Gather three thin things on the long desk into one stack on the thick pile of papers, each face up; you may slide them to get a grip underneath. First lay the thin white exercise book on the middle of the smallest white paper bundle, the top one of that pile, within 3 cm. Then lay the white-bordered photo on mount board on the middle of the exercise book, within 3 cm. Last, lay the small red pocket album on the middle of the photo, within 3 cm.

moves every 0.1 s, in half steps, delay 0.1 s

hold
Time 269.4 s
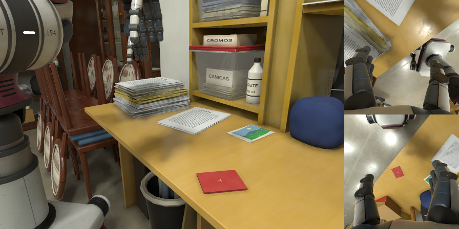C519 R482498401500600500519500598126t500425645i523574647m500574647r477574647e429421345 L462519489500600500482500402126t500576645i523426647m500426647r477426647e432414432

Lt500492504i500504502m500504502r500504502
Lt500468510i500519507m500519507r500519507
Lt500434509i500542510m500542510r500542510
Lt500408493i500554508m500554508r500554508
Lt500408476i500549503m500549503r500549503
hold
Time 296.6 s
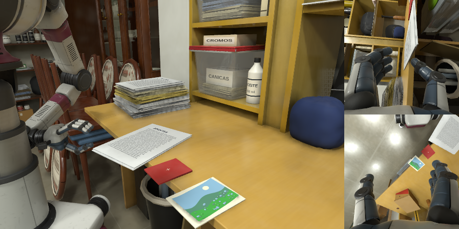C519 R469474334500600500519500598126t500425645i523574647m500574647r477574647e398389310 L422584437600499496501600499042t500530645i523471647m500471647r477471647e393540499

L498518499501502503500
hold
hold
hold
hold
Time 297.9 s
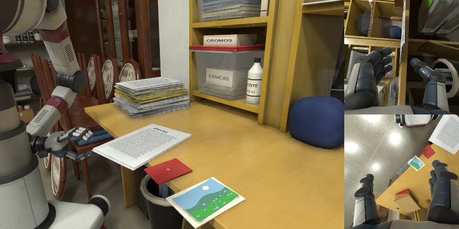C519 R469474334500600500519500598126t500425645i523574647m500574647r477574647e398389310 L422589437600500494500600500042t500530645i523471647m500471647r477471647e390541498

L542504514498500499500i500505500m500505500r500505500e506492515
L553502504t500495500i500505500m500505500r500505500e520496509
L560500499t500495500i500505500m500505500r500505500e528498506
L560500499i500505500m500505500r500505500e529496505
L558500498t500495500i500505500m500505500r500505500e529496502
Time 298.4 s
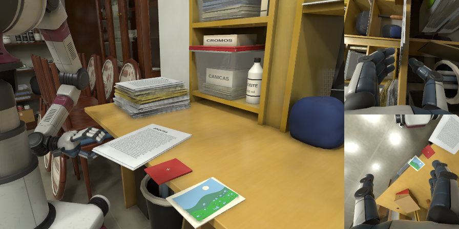C519 R469474334500600500519500598126t500425645i523574647m500574647r477574647e398389310 L434590439600500495500600499028t500524645i523478647m500478647r477478647e393539501

L557500497t500496500i500505500m500505500r500505500e527496501
L549500497t500496500i500505500m500505500r500505500e524498502
L539500499t500496500i500505500m500505500r500505500e520498502
L523498499t500496500i500505500m500505500r500505500
Lt500496500i500505500m500505500r500505500
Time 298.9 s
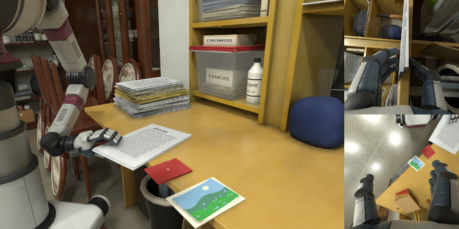C519 R469474334500600500519500598126t500425645i523574647m500574647r477574647e398389310 L448590439600500495500600499016t500518645i523485647m500485647r477485647e399538502

L500500500t500496500i500505500m500505500r500505500
Lt500496500i500505500m500505500r500505500
Lt500496500i500503500m500506500r500501500
L500498500t500496500i500500499m500500499
L504478500501500498500t500496500i500500499
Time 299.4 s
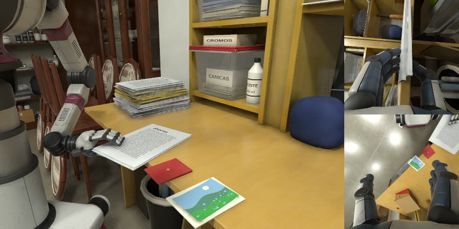C519 R469474334500600500519500598126t500425645i523574647m500574647r477574647e398389310 L449589439600500495500600499005t500513645i523490647m500490647r477490647e400538502

L507452499t500499500i500502499m500503499r500502499
L512422500500500496500t500491496i500506498m500508498r500506498e510478533
L516402500499500493500t500482490i500511496m500513496r500512495e511472538
L518392501499500493500t500475485i500514494m500515493r500514493e516470538
L519390499499500493500t500476486r500513494e518470535
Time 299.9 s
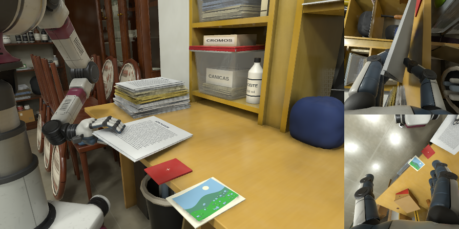C519 R469474334500600500519500598126t500425645i523574647m500574647r477574647e398389310 L451574438600497495503600500001t500511645i523493646m500493647r477492646e402534509

L522392498500500491500r500512495e518472530
L523392499500500491500t500477487e518474526
L523392499499500493500e519474524
L523394499499500493500e519476519
L523396499e519478515
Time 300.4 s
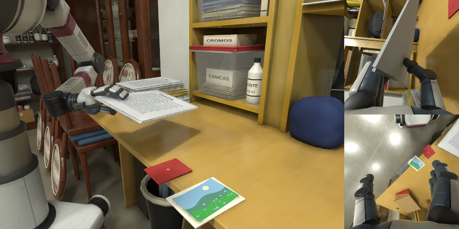C519 R469474334500600500519500598126t500425645i523574647m500574647r477574647e398389310 L457545438600493495507600499000t500511644i523493646m500493646r477492646e407526517

L522398498499500493500e520480513
L517418498e517486507
L514444499e512492502
L507472499500500496500
hold
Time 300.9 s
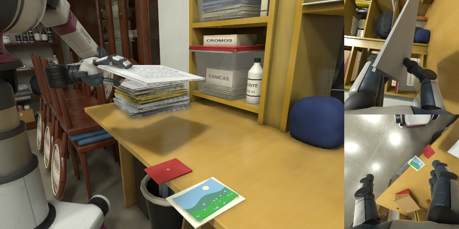C519 R469474334500600500519500598126t500425645i523574647m500574647r477574647e398389310 L462521438599491495509600499000t500511644i523493646m500493646r477492646e412521520

L500500500
hold
hold
hold
L492506523502502496500
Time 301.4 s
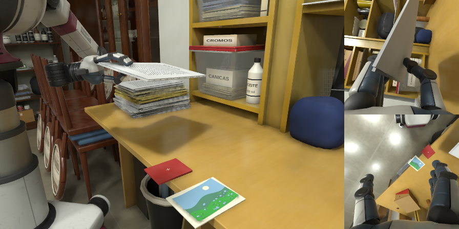C519 R469474334500600500519500598126t500425645i523574647m500574647r477574647e398389310 L462520438599490495510599499000t500511644i523493646m500493646r477492646e412521520

L483512548
L474514572499504497500
L469518590499506497500
L467516598500506496500
L466514600502504496500
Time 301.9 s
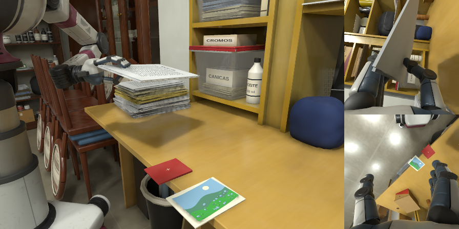C519 R469474334500600500519500598126t500425645i523574647m500574647r477574647e398389310 L456524455599488490512599499000t500511644i523493646m500493646r477493646e409505532

L465508602501504498500
L465504602499506497500
L467500603499506497500
L467500603500504500500
L465500602500504500500
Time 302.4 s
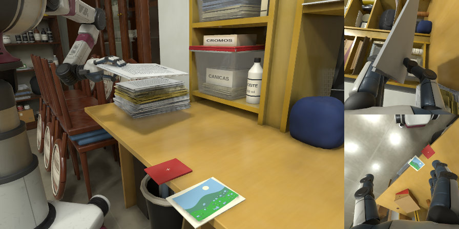C519 R469474334500600500519500598126t500425645i523574647m500574647r477574647e398389310 L447526482598488484512599498000t500511644i523493646m500493646r477493646e407477542

L465500602499504497500
L465500602499504497500e504454502
L467500603501504498500e510466499
L467500603501504498500
L466500600499504497500
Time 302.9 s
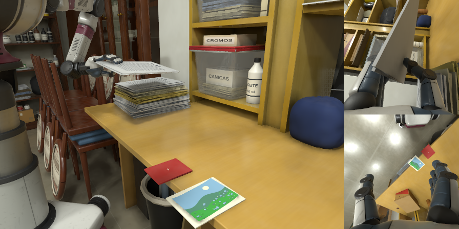C519 R469474334500600500519500598126t500425645i523574647m500574647r477574647e398389310 L438526510597488479512599498000t500511644i523493646m500493646r477493646e407461543

L469500590499504497500t500478488m500515493r500511495e483494502
L472500580499502497500e468492505
L475500575499502497500e463496505
L473502579501502498500e454500505
L474502581501504498500e452502504
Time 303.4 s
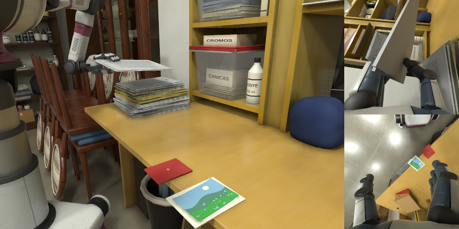C519 R469474334500600500519500598126t500425645i523574647m500574647r477574647e398389310 L430526533596488474512599497000t500511644i523493646m500493646r477492646e402458544

L477514572e460518503
L480530557500502500500e471532503
L487540545501502503500e476540503
Re500500500 L495548527503500504500e477540501
Re500500500 L499556511503498504500e458538498
